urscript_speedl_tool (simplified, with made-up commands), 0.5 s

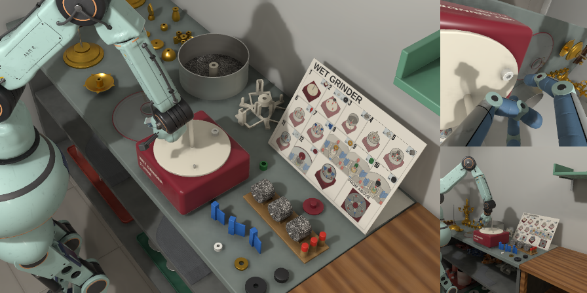R -151 1200 1200, -16 80 58, -24 -61 76, 38, tips 0 29 102, 23 14 147, -23 13 147. Base. Camera 1365, 0 73 69, 100 0 0

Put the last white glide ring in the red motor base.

speedl(in_tool([0.000, 0.011, -0.014, 0.00, 0.00, 0.00]), a=5)
rq_move(186)
set_thumb([0.000, 0.000, 0.000])
set_index([0.000, 0.000, 0.000])
set_middle([0.000, 0.000, 0.000])
set_base([0.000, 0.000, 0.000])
